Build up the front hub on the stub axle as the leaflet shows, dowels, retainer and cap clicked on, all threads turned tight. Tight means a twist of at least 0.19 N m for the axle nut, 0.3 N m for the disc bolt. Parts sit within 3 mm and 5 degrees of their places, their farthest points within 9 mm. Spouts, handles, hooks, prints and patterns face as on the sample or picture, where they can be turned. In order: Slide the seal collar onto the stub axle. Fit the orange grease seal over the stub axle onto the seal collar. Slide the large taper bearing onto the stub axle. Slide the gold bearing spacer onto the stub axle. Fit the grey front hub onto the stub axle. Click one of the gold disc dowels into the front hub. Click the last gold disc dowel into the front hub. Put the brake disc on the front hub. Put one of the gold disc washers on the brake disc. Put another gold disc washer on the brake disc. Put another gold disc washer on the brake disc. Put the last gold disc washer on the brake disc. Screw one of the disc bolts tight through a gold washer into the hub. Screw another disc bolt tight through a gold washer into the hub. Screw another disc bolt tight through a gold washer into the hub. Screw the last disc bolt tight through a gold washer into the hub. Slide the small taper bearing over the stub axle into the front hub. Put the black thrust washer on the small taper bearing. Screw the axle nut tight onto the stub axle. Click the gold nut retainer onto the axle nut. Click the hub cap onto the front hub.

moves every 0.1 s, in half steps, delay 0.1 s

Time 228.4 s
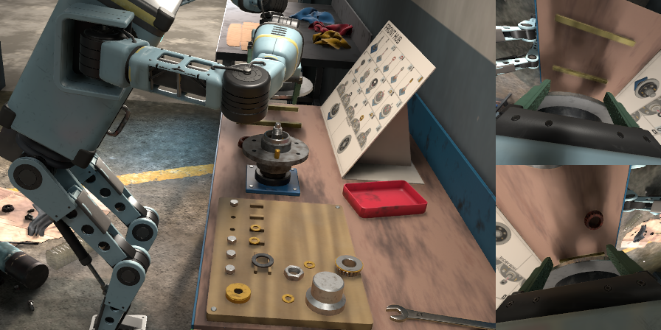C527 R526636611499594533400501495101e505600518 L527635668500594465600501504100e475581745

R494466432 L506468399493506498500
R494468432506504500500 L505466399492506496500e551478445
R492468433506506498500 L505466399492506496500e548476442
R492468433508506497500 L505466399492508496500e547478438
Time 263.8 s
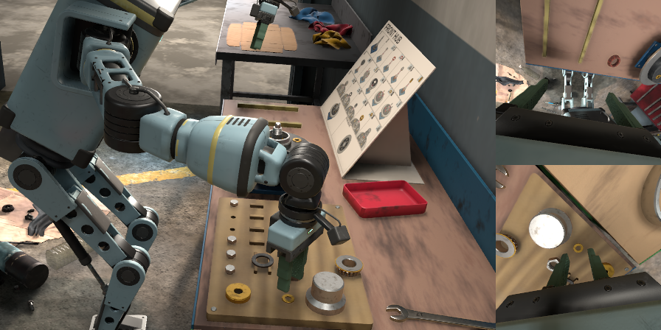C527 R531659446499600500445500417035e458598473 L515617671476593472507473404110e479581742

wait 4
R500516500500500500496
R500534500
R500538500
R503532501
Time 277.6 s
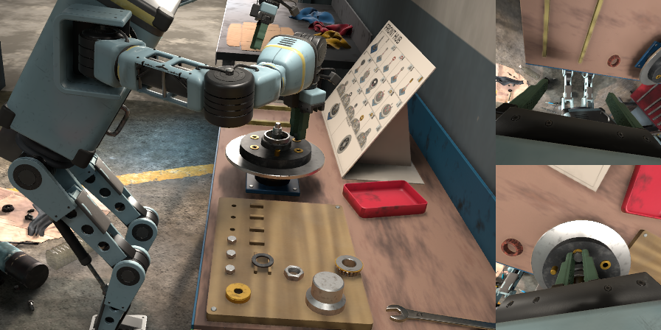C527 R541644570501600500555499416016e498597505 L515617671476593472507473404110e479581742

R500504500500602500500e500500500
R498504501501602502500
R498502501501604502500
R499502503500604500500
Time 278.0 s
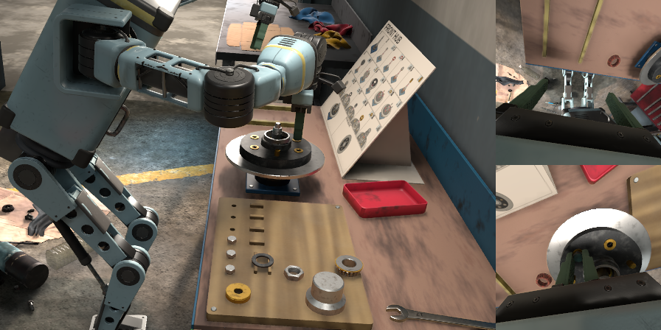C527 R541644570501600499482499402016e498597505 L515617671476593472507473404110e479581742

R499502503500602500500
R499502503501602502500e500498500
R499502503501602502500
R499502503500602500500
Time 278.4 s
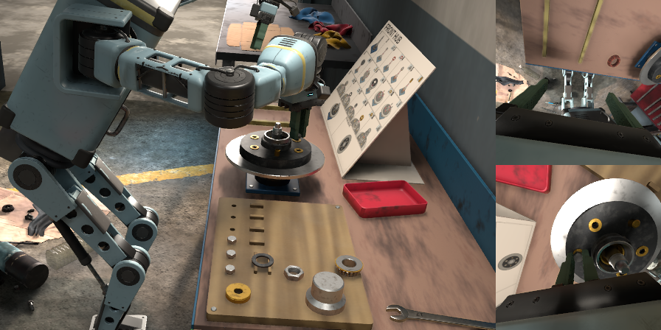C527 R541644570501600499419500442016e498598505 L515616671476593472507473404110e479581742

R499502503502602499500
R501502502503602501500
R501502502500602500500
R501502502500604500500e499498498
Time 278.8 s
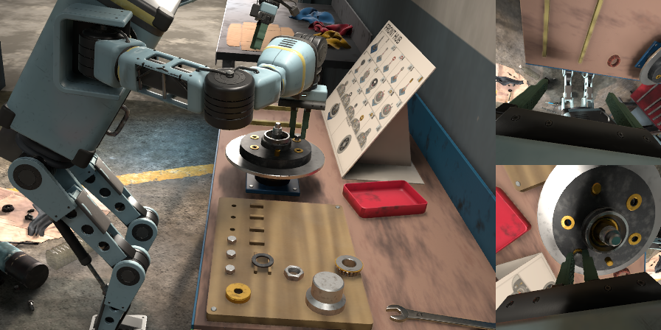C527 R541644570500600499401500514016e498598505 L515617671476593472507473404110e479581742

R501502502502604499500
R501502502500602500500
R501502502500602500500
R501500502502602499500
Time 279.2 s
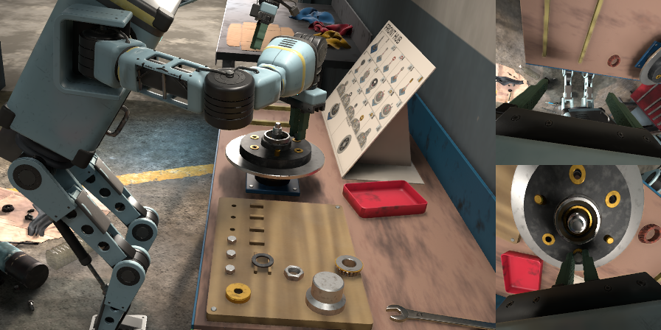C527 R541644570500600499439501579016e498598505 L515617671476593472507473404110e479581742

R503500501500602500500
R503500501500602500500
R503500501502602499500e500498500
R503500501500602500500
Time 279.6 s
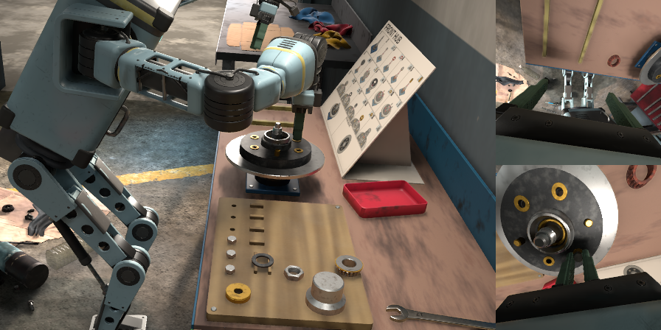C527 R541644570500600500512500599016e498599506 L515616671476593472507473404110e479581742

R503500501500602500500
R502500499500602500500
R502500499500602500500
R502500499500602500500
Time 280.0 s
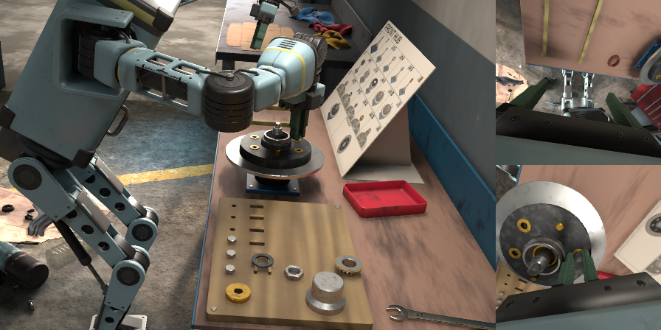C527 R541644570500600500578500563016e498600506 L515617671476593472507473404110e479581742

R502500499500602500500
R502500499500602500500e500496500
R502500499500594500500
R502500499500558500500
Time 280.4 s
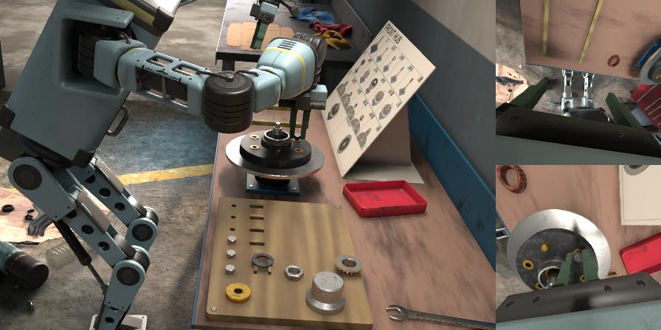C527 R541644570501600500600499492016e498600506 L515616671476593472507473404110e479581742

R502498499500520500500
R502498499500504500500
hold
hold
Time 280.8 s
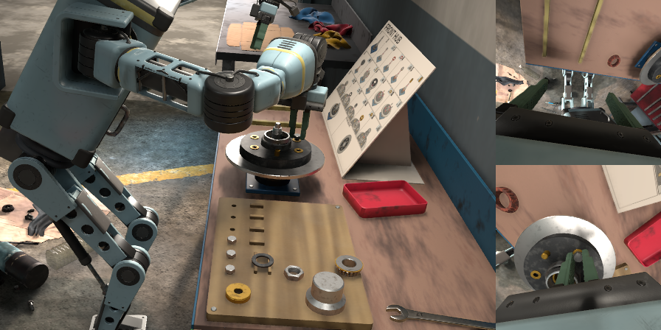C527 R541644570501600500597499474016e498600506 L515617671476593472507473404110e479581742

R500500500500498500510
R500500500500498500508
hold
hold
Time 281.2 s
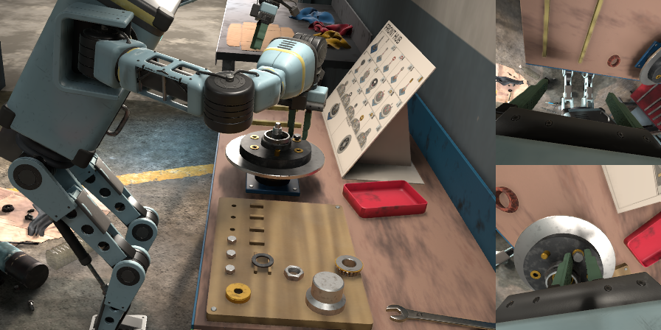C527 R541644570501600500597499475024e498600506 L515617671476593472507473404110e479581742

R500500500500492500500
R500500500500456500500
R500500500500416500500
R500500500500398500500
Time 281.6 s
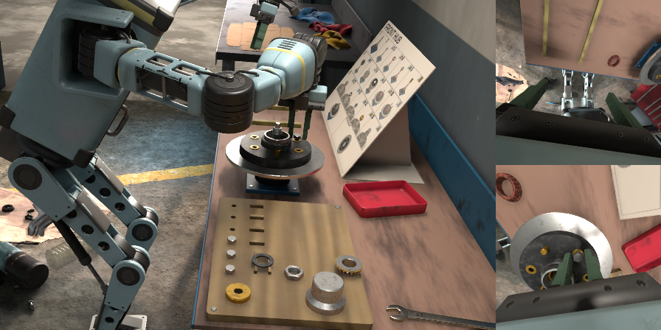C527 R541644570500600500600500498024e498600506 L515617671476593472507473404110e478581742

R500500500500394500500
R500500500500392500500
R500500500500394500500e499492498
R500500500499394498500
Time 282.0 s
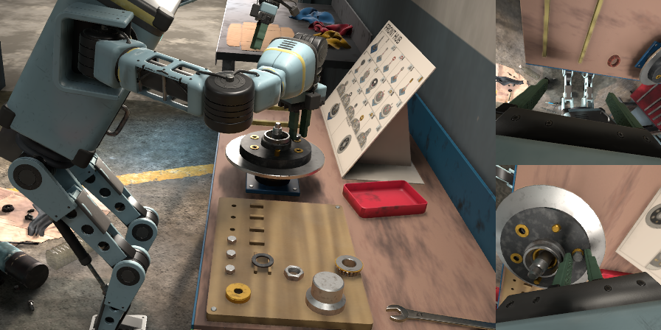C527 R541644570500600500571500570024e498600506 L515617671476593472507473404110e478581742

R500498500499394498500
R500500500500394500500
R500500500500394500500
R500500500500394500500
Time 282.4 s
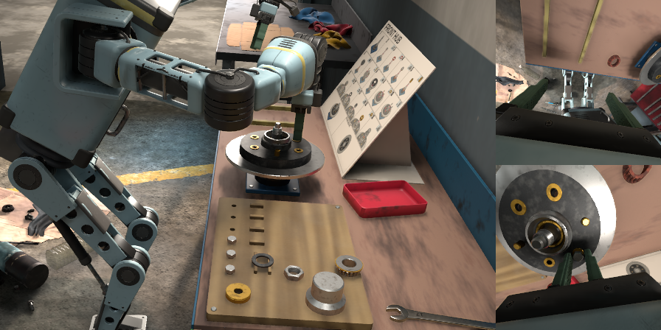C527 R541644570500600499499501600024e498599506 L515617671476593472507473404110e478581742

R500500500500392500500
R500500500500392500500e499492498
R500500500500394500500
R500500500500394500500
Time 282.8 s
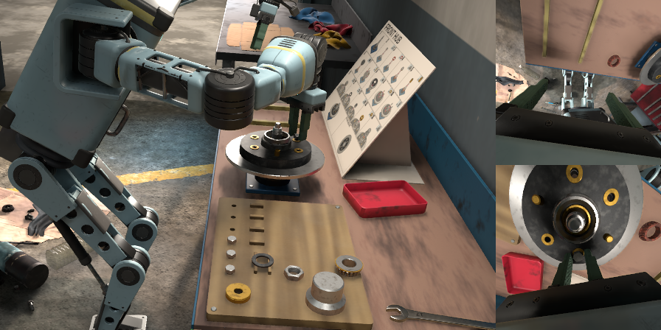C527 R541644570500600499427501568024e498598506 L515617671476593472507473404110e478581742

R500500500500394500500
R500500500500394500500
R500500500500394500500
R500500500500394500500
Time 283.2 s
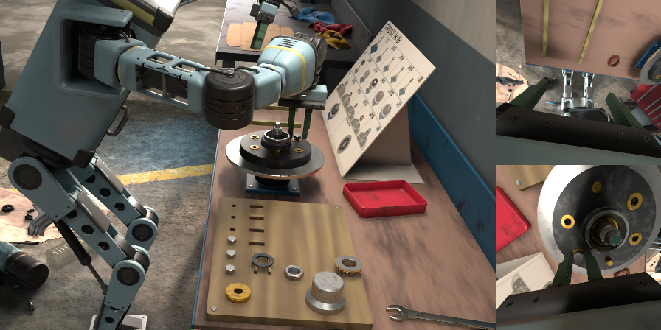C527 R541644570500600499400500494024e498598506 L515617671476593472507473404110e479581742

R500500500500394500500e499494498
R502500499500394500500
R501500497500394500500
R499500498500394500500
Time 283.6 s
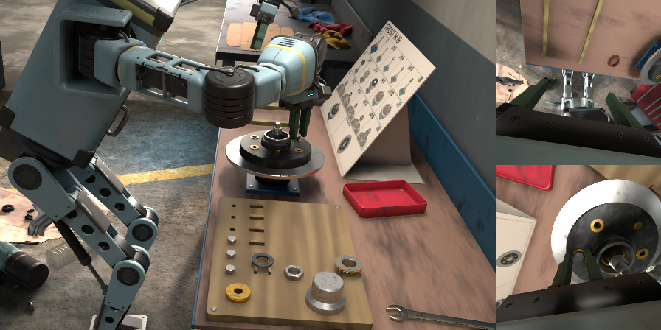C527 R541644570501600499435500424024e498598505 L515617671476593472507473404110e479581742

R500500500500394500500
R500500500500394500500e500494500
R500500500498400501500
R500500500500438500500
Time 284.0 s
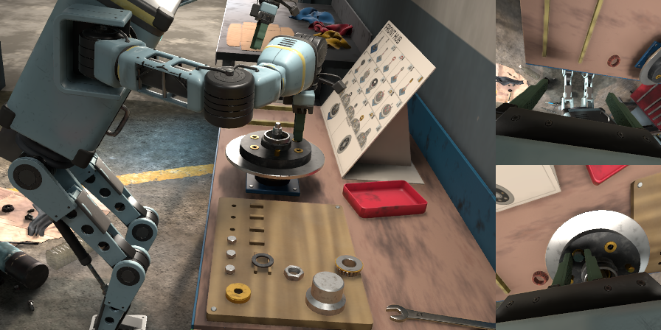C527 R541644570501600499509499400024e498597505 L515616671476593472507473404110e479581742

R500500500500478500500
R500500500
R498500501500500500476
hold
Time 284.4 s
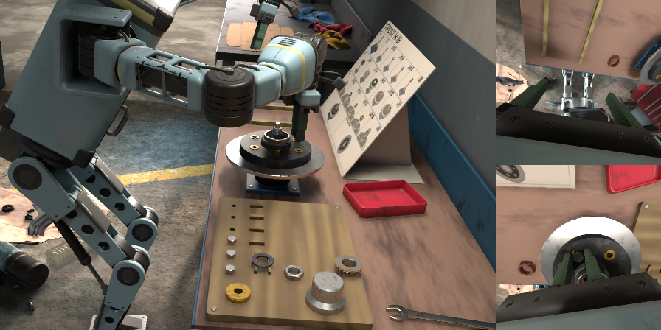C527 R541644570501600499527499404024e498597505 L515617671476593472507473404110e479581742

R500500500
hold
R500500500500508500500
R500500500500546500500
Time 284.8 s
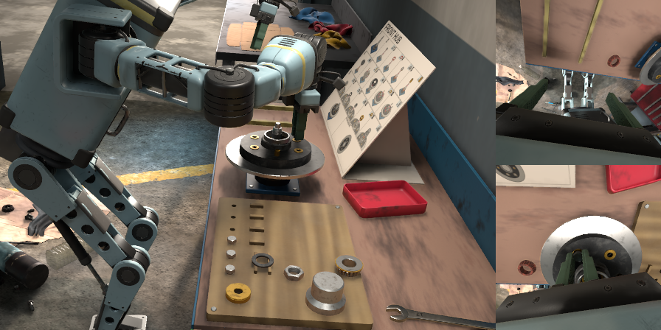C527 R541644570501600499526499404016e498597505 L515617671476593472507473404110e478581742

R500500500500584500500
R500500500500602500500
R500500500500606500500
R500500500500606500500e499496498
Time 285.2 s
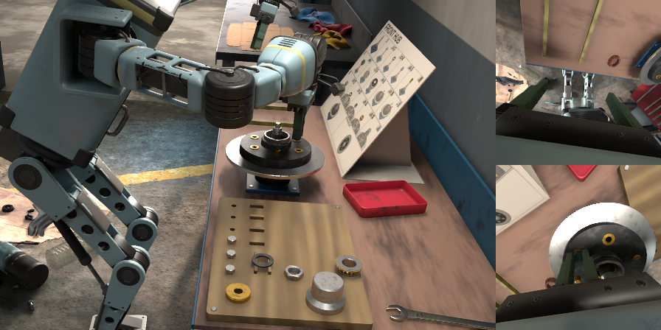C527 R541644570501600499465499406016e498598505 L515617671476593472507473404110e478581742

R500500500500606500500
R500500500500606500500
R500500500500608500500
R500500500500608500500
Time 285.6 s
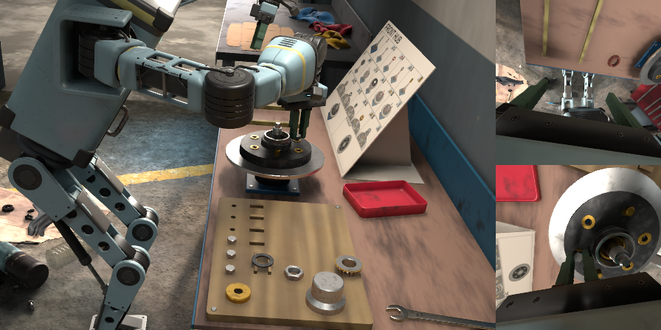C527 R541644570500600499408500460016e498598505 L515617671476593472507473404110e479581742

R500500500500606500500
R501500502500606500500
R501500502500606500500e500496500
R501500502500606500500
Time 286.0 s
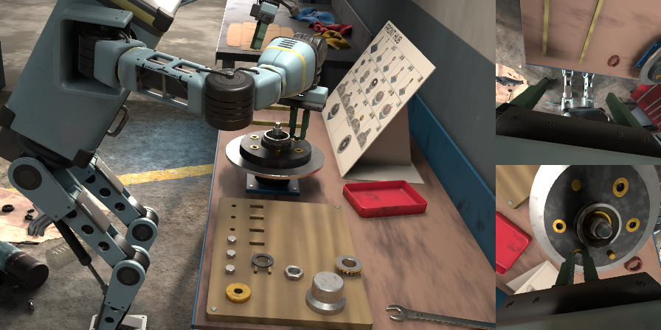C527 R541644570500600499408500539016e498599506 L515617671476593472507473404110e479581742

R500500500500606500500
R500500500500606500500
R500500500500606500500
R503500501500608500500
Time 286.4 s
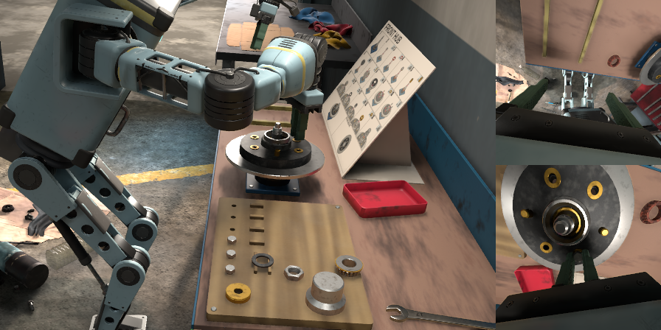C527 R541644570500600499464501593016e498599505 L515617671476593472507473404110e479581742

R503500501500608500500
R502500499500606500500e499498498
R502500499500606500500
R502500499500606500500
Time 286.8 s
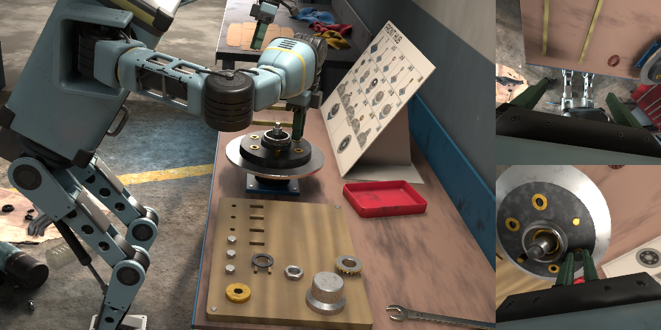C527 R541644570500600500542500591016e498599506 L515617671476593472507473404110e479581742

R502500499500606500500
R502500499500606500500
R502500499500608500500
R502500499500608500500
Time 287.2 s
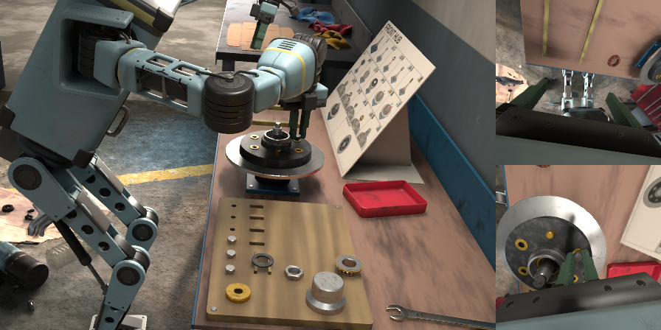C527 R541644570500600500595500532016e498600506 L515617671476593472507473404110e479581742

R502500499500598500500e500496500
R502500499500562500500
hold
hold
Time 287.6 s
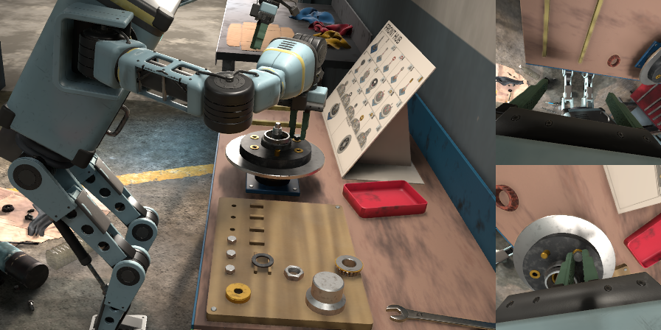C527 R541644570501600500597499475016e498600506 L515616671476593472507473404110e479581742

hold
R500500500500500500510
R500500500500500500508
hold
hold
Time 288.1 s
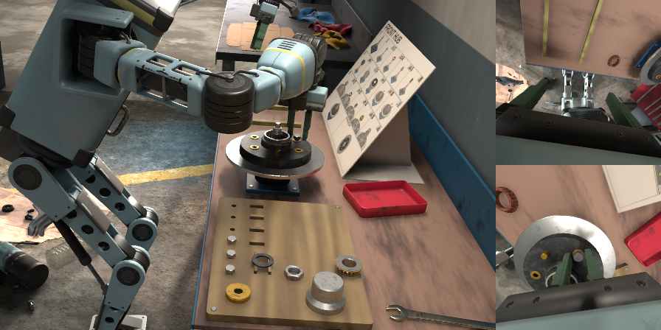C527 R541644570501600500597499474025e498600506 L515617671476593472507473404110e479581742

R500500500500476500500
R500500500500432500500
R500500500500402500500
R500500500500394500500
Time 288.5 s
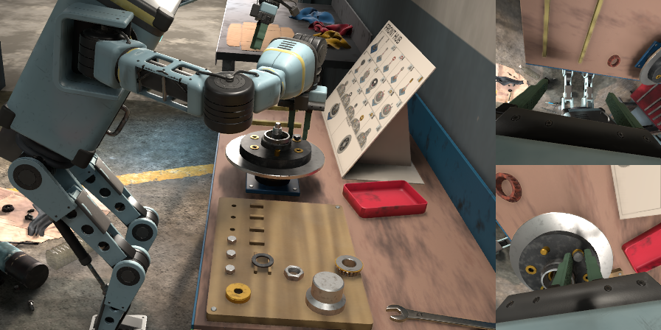C527 R541644570501600500600499498024e498600506 L515617671476593472507473404110e479581742

R500500500500394500500
R500500500500394500500
R500500500500394500500e499492498
R500500500500394500500
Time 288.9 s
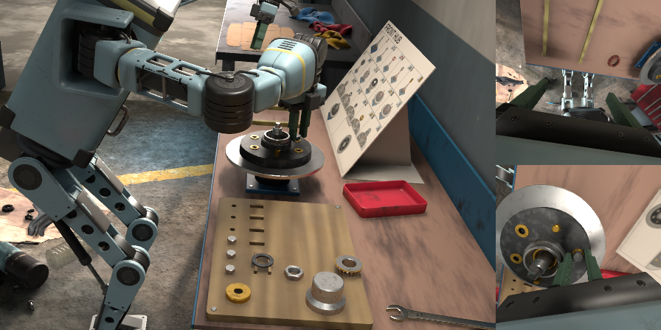C527 R541644570500600500571500570024e498600506 L515617671476593472507473404110e479581742

R500500500499394498500
R500500500500394500500
R500500500500394500500
R500500500502394499500
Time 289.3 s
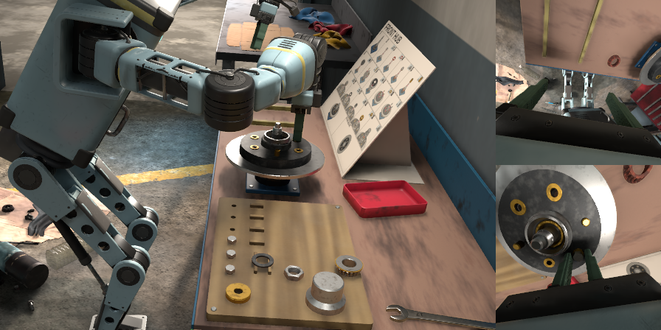C527 R541644570500600499499501600024e498599506 L515617671476593472507473404110e479581742

R500500500502394499500e499494498
R500500500500394500500
R500500500500394500500
R500500500500392500500
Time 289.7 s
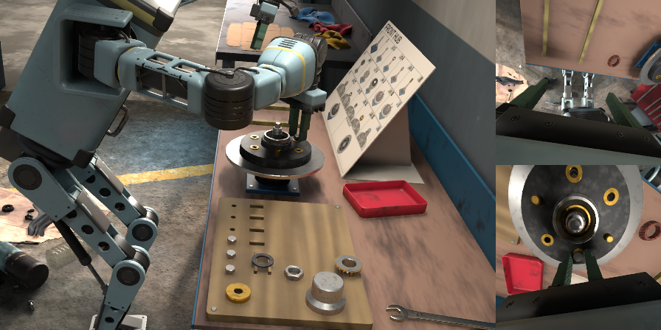C527 R541644570500600500427500568024e498598505 L515617671476593472507473404110e479581742

R500500500500394500500
R500500500500394500500
R500500500500394500500e499492498
R500500500500394500500
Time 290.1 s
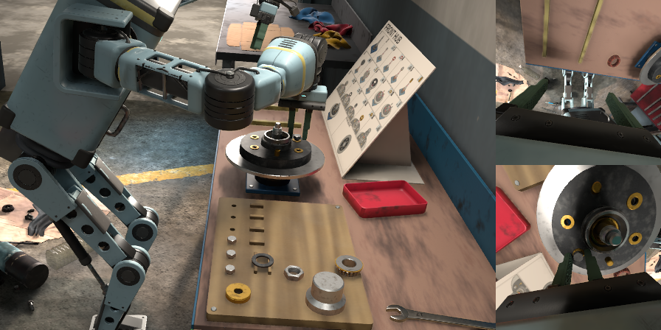C527 R541644570500600499400500495024e498599506 L515617671476593472507473404110e479581742

R500500500500394500500
R500500500500392500500
R500500500500392500500
R500500500500394500500
